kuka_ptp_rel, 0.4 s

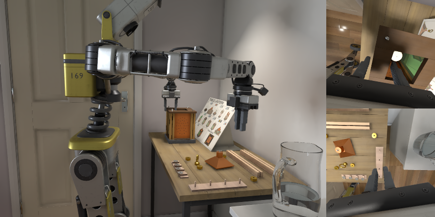R joints 86 26 -87 74 -94 90 25, 535 -137 1015, 0 0 -100, 38 -92 0, 16. L joints 67 96 -79 105 -91 78 105, 321 494 984, 0 0 -100, 100 10 0, 54. Torso joints 490. Base. Camera 219 -959 1199, 4 99 -14, 100 -4 2

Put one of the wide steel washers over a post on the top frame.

L: PTP_REL {A1 1.18, A2 0.49, A3 2.28, A4 1.51, A5 0.74, A6 3.32, A7 0.25}
